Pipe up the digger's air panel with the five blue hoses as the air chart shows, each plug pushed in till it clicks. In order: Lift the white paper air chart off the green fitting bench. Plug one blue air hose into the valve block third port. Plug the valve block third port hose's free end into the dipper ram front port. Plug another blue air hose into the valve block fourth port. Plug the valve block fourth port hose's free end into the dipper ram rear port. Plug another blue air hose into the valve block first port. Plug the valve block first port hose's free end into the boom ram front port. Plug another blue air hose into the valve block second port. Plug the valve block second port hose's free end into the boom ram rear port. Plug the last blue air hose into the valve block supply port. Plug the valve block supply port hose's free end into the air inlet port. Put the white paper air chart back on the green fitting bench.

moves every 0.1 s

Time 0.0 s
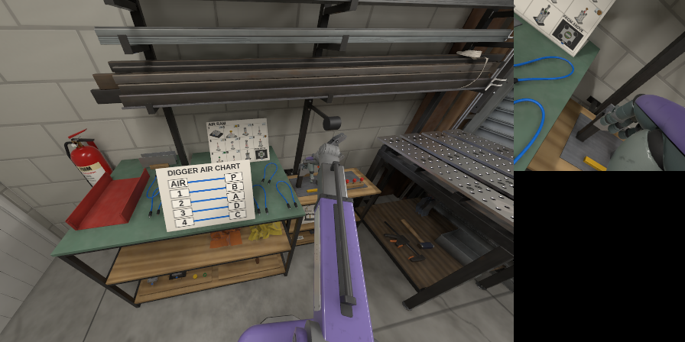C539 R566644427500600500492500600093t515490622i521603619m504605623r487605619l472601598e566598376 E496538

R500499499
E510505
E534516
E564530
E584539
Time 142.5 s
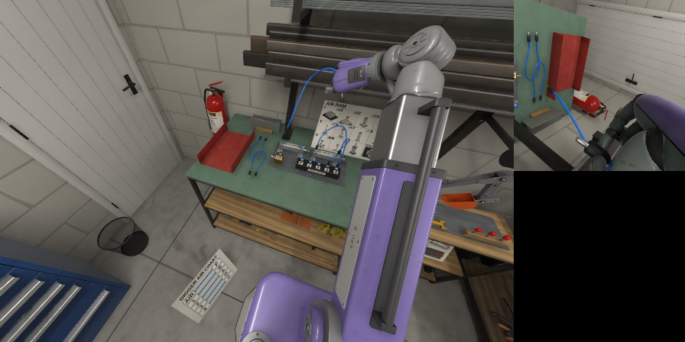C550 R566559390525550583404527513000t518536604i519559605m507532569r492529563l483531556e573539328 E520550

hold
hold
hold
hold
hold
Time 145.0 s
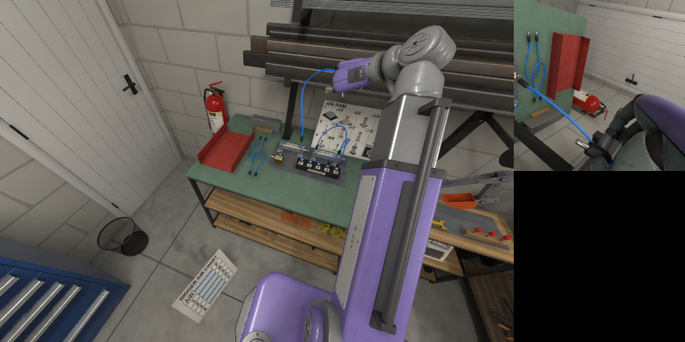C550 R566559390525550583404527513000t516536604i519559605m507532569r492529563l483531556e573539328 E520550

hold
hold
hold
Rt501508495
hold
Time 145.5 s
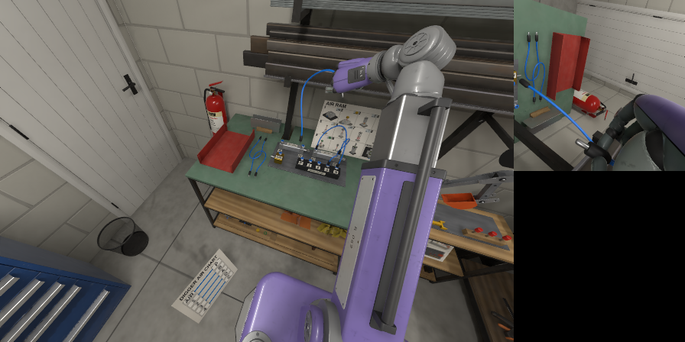C550 R566559390525550583404527513000t516536604i519559605m507532569r492529563l483531556e573539328 E520550

hold
hold
hold
hold
hold
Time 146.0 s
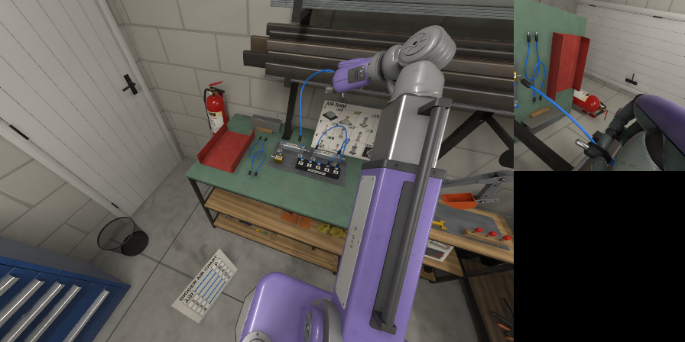C550 R566559390525550583404527513000t516536604i519559605m507532569r492529563l483531556e573539328 E520550

hold
hold
hold
hold
hold
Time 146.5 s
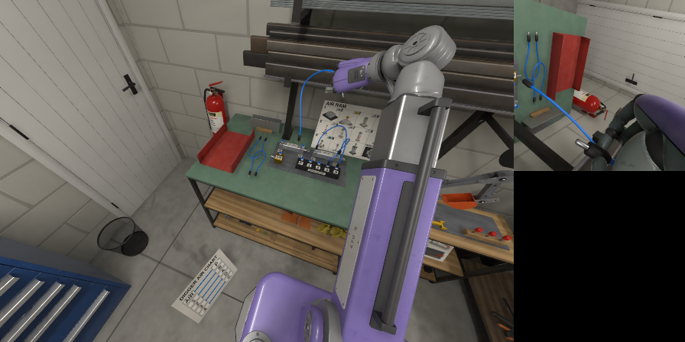C550 R566559390525550583404527513000t516536604i519559605m507532569r492529563l483531556e573539328 E520550

hold
hold
Rt502508495
hold
hold
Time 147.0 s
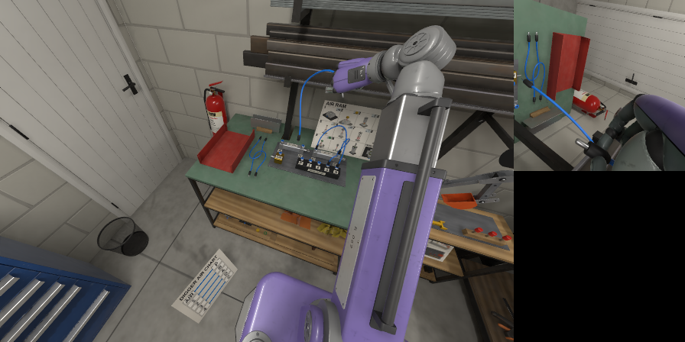C550 R566559390525550583404527513000t517536604i519559605m507532569r492529563l483531556e573539328 E520550

hold
hold
hold
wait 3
R501500499
R501503499e500504500
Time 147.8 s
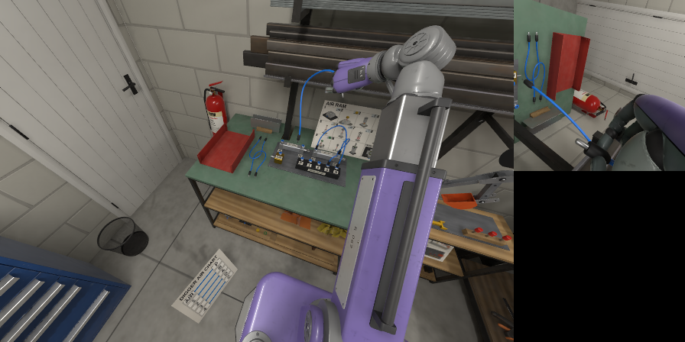C550 R566559390525550583404527513000t517536604i519559605m507532569r492529563l483531556e574539328 E520550

R501508499e500509500
R500513499e500514500
R500517499e500518500
R501522499e499522499
R501525499e500526499
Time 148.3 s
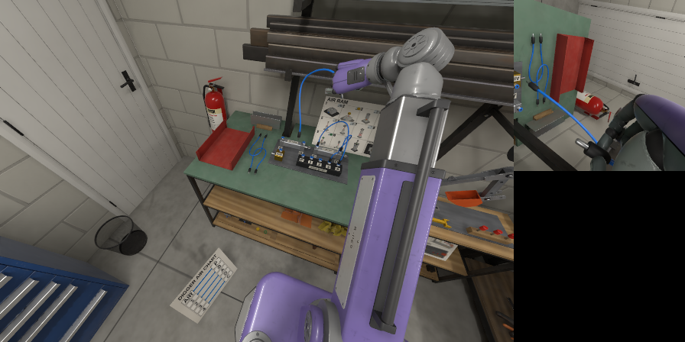C550 R567564389525550583404527513000t517536604i519559605m507532569r492529563l483531556e575544327 E520550

R501524499e500524499
R501521499e500522500
R501521499e500522500
R500521499e500522500
R500520499e500521500
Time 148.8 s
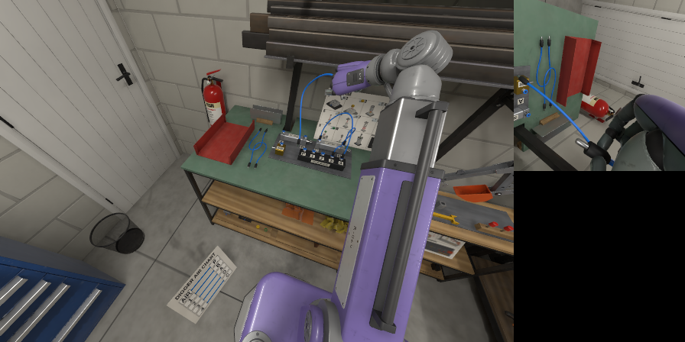C551 R567567388524550583404527512000t517536604i519559605m507532569r492529563l483531556e576547326 E520550

R501519499e500520500
R501520499e500521500
R501521499e500522500
R501521499e500522500
R501522499e500523500
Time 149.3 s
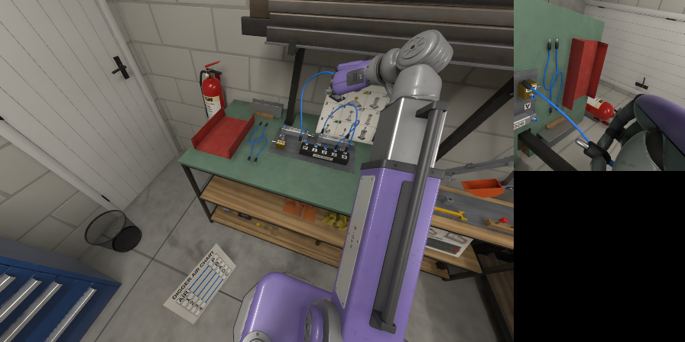C550 R568562388525550583404527513000t517536604i519559605m507532569r492529563l483531556e576543325 E520550

R500522499e500523500
R500522499e500523500
R501520499e500521500
R501520499e500521500
R501520499e500521500
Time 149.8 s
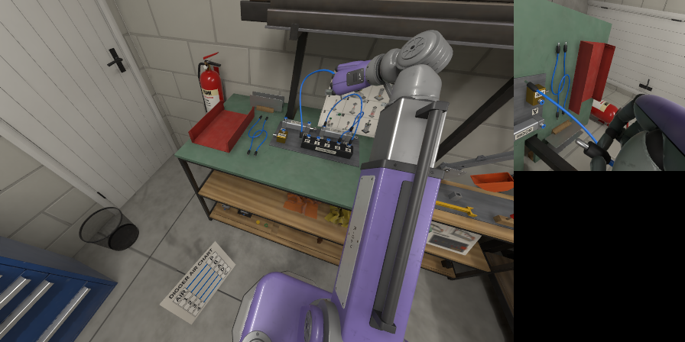C550 R566566388525550583404527513000t517536604i519558605m507532569r492529563l483531556e574547326 E520550

R501522499e499522499
R501520499e500521500
R500516499e500518500
R500512499e499513500
R501507499
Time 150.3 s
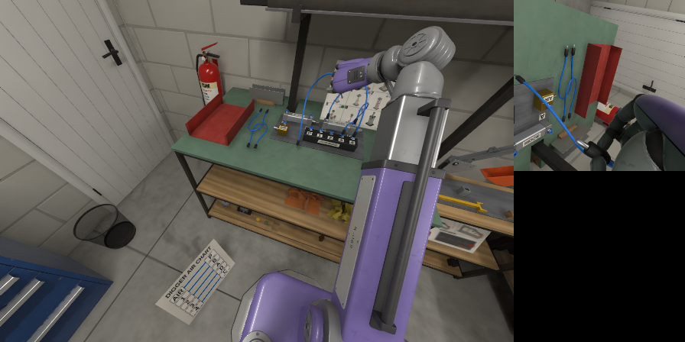C550 R568564388525550583404527513000t517536604i519558605m507532569r492529563l483531556e575545326 E520550

hold
hold
hold
hold
hold
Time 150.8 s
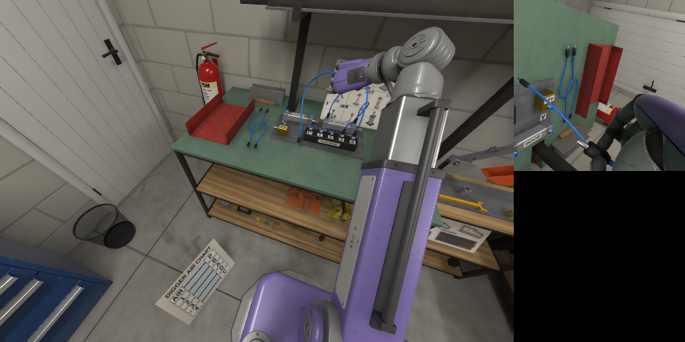C550 R568564388525550583404527513000t517536604i519558605m507532569r492529563l483531556e576544326 E520550

Rt502508494i502490494
hold
hold
hold
hold
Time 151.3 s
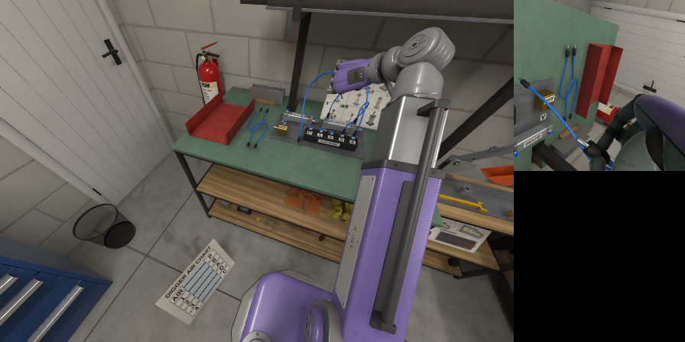C550 R568564388525550583404527513000t518536604i519559605m507532569r492529563l483531556e576544326 E520550

hold
hold
hold
R500503502
R499508504
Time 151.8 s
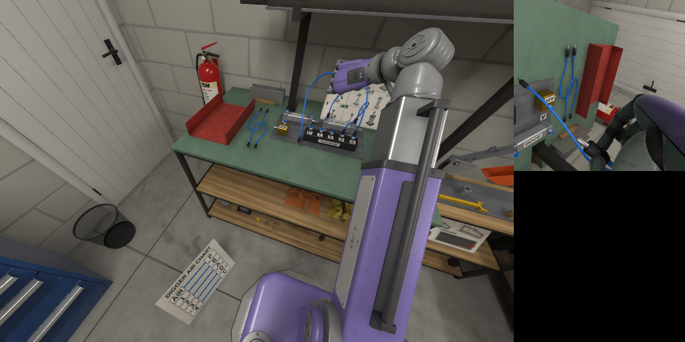C550 R568565388525550583404527513000t518536604i519558605m507532569r492529563l483531556e576545326 E520550

R499516508
R499524512
R498533516502499501500
R498539516504498501500t501510493i502488493
R499545514508497503500t501512491i502486491
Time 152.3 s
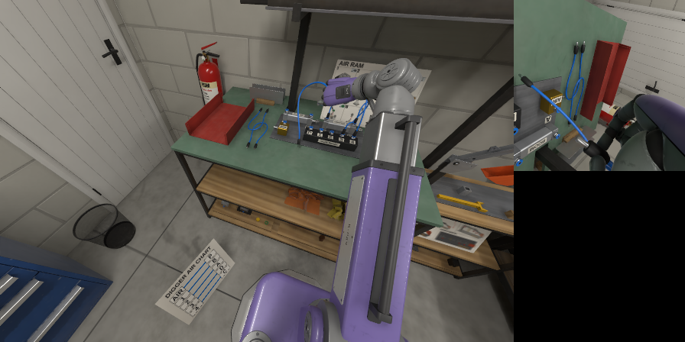C550 R567580396524547585404526512000t518536604i519558605m507532569r492529563l483531556e575559331 E520550

R501549512511496505500t502514490i503485490
R505552510513497506500t502516489i503483488
R508550509514500506500t502518487i503482487
R511544511513504506500t502519486i504482486
R513535516512509505500
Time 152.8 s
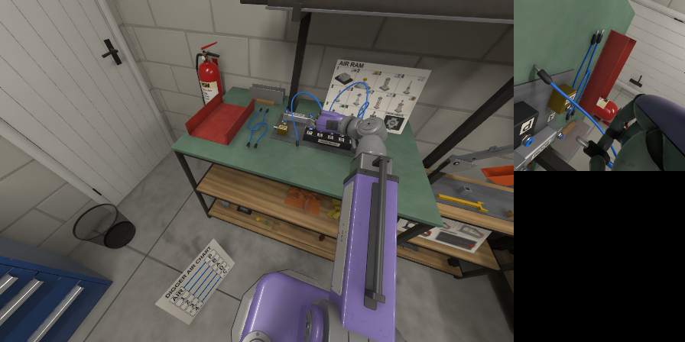C550 R569605403519529594402513515000t518536604i519558604m507532569r492529563l483531556e579591330 E520550

R514527523510513504500
R514520529508516504500
R515515532507517504500
R514513532506517503500
R513510527504515502500
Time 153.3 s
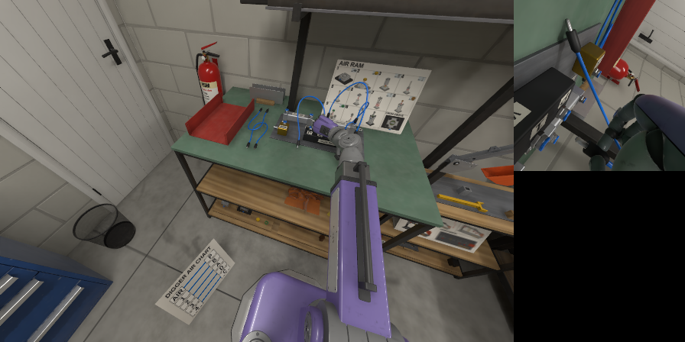C550 R578616419543518589410502543000t518537604i519557603m507532569r492529563l483531556e575606339 E520550

R511508522503512501500
R509505514502508500500
R505501508501504500500t502519484i504483488
R502499503t502517486i503484490
Rt501513489i502488493l501500500
